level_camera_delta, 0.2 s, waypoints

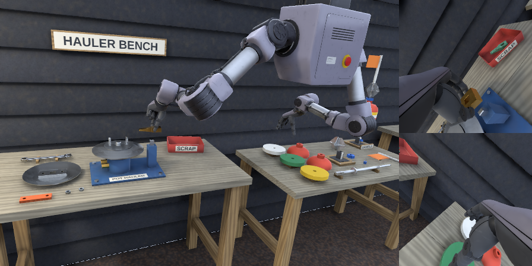R 533 437 1511, 0 100 0, -50 0 87, 96, tips 15 -12 123, 26 105 124, 5 106 125, -16 106 122, -40 102 103. L -177 382 1210, -26 96 -6, 23 0 -97, 26, tips 15 -25 124, 22 -66 125, 5 -66 125, -12 -43 56, -28 -40 51. Base. Camera 580, 2 31 95, 100 -8 0

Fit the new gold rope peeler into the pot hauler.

R500500500 L488511487500487500485t504465486i499518494m500518492r500500500l500500500 B500500500
